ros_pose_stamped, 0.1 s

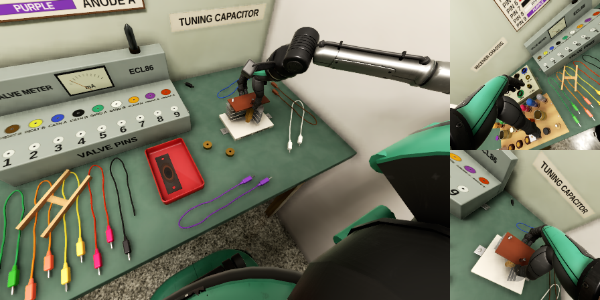R 491 -333 894, 2 -1 -100, 100 -1 2, 51, tips 14 14 124, 23 80 125, 6 80 125, -10 43 56, -22 41 51. L 320 378 1071, 0 0 -100, -100 0 0, 96, tips 15 12 123, 21 -106 124, 4 -106 125, -13 -107 122, -28 -104 102. Base. Head -28 47. Camera 134 -37 1261, 49 -32 -81, -46 -89 7
right_pose: {position: {x: 0.4915, y: -0.3331, z: 0.8937}, orientation: {x: 0.710, y: 0.704, z: 0.001, w: 0.010}}
right_gripper: {position: 0.0509}
right_thumb: {thumb_x: 0.0143, thumb_y: 0.0138, thumb_z: 0.1243}
right_index: {index_x: 0.0230, index_y: 0.0796, index_z: 0.1250}
right_middle: {middle_x: 0.0060, middle_y: 0.0798, middle_z: 0.1253}
right_ring: {ring_x: -0.0099, ring_y: 0.0429, ring_z: 0.0557}
right_little: {little_x: -0.0217, little_y: 0.0414, little_z: 0.0508}
left_pose: {position: {x: 0.3199, y: 0.3779, z: 1.0711}, orientation: {x: 0.707, y: -0.707, z: 0.000, w: 0.000}}
left_gripper: {position: 0.0960}
left_thumb: {thumb_x: 0.0151, thumb_y: 0.0120, thumb_z: 0.1231}
left_index: {index_x: 0.0211, index_y: -0.1057, index_z: 0.1242}
left_middle: {middle_x: 0.0040, middle_y: -0.1062, middle_z: 0.1253}
left_ring: {ring_x: -0.0125, ring_y: -0.1069, ring_z: 0.1215}
left_little: {little_x: -0.0281, little_y: -0.1044, little_z: 0.1022}
base: {forward: 0.0000, left: 0.0000, turn_left: 0.000}
head: {pan: -0.481, tilt: 0.820}

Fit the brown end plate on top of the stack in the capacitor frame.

right_pose: {position: {x: 0.4911, y: -0.3340, z: 0.8923}, orientation: {x: 0.711, y: 0.704, z: 0.001, w: 0.010}}
right_gripper: {position: 0.0361}
right_thumb: {thumb_x: 0.0153, thumb_y: 0.0228, thumb_z: 0.1233}
right_index: {index_x: 0.0230, index_y: 0.0746, index_z: 0.1250}
right_middle: {middle_x: 0.0060, middle_y: 0.0748, middle_z: 0.1243}
right_ring: {ring_x: -0.0101, ring_y: 0.0432, ring_z: 0.0555}
right_little: {little_x: -0.0213, little_y: 0.0414, little_z: 0.0508}
left_pose: {position: {x: 0.3199, y: 0.3780, z: 1.0710}, orientation: {x: 0.708, y: -0.707, z: 0.000, w: 0.000}}
base: {forward: -0.0001, left: 0.0000, turn_left: 0.000}
